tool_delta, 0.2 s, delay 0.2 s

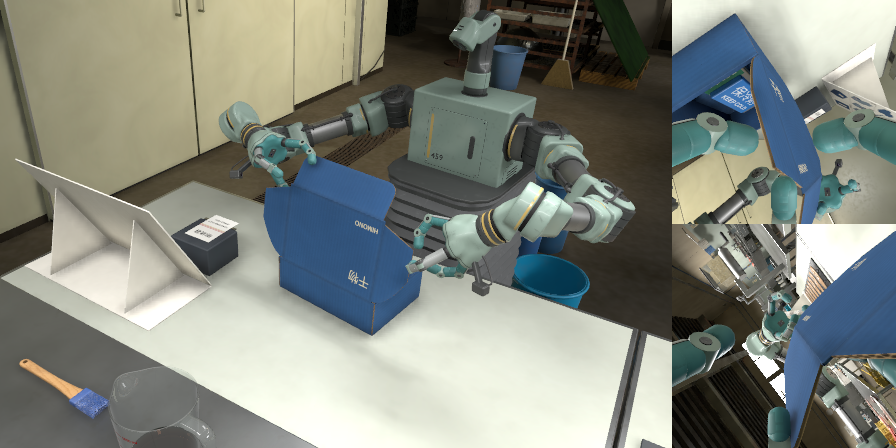R -68 518 1117, 59 20 -78, 68 40 62, 77, tips 0 -46 147, 37 28 147, -43 20 147. L 174 579 900, -65 66 38, -57 -8 -82, 39, tips 0 29 133, 23 -13 132, -23 -13 132. Base. Camera 803, 2 49 87, 100 -4 0

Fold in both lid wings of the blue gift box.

R515520502502502460495t500500500i503489499m508507500 L500500500500500500503t500499500i502498501m498498501 B500500500
